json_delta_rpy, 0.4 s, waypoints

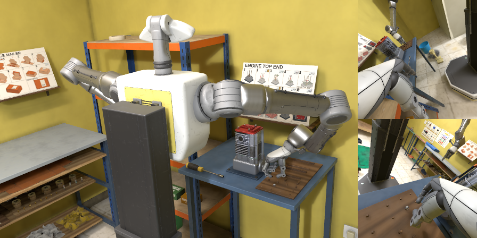R 503 -214 45, -5 1 -100, -47 88 3, 8, tips 17 34 123, 18 68 124, 7 47 80, -11 44 71. L 311 359 117, 0 0 -100, -30 95 0, 74, tips 9 10 133, 16 -112 134, 6 -47 81, -11 -43 72. Base. Camera -827 -788 817, 73 61 -31, 62 -78 -8

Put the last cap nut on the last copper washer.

{"right": {"position": {"x": -13.5, "y": -6.7, "z": -30.4}, "rotation": {"roll": 0.1, "pitch": 0.1, "yaw": -5.6}, "grip": 0.08, "thumb": {"thumb_x": 0.3, "thumb_y": -0.2, "thumb_z": 0.0}, "index": {"index_x": -0.1, "index_y": 0.1, "index_z": 0.0}, "middle": {"middle_x": -0.1, "middle_y": 0.0, "middle_z": 0.1}, "ring": {"ring_x": 0.0, "ring_y": 0.2, "ring_z": -0.3}}, "left": {"position": {"x": -0.1, "y": 0.0, "z": 0.1}, "thumb": {"thumb_x": 0.0, "thumb_y": 0.2, "thumb_z": 0.3}, "index": {"index_x": 0.2, "index_y": -0.1, "index_z": 0.0}, "middle": {"middle_x": 0.0, "middle_y": 0.0, "middle_z": -0.1}, "ring": {"ring_x": 0.0, "ring_y": 0.0, "ring_z": -0.1}}}
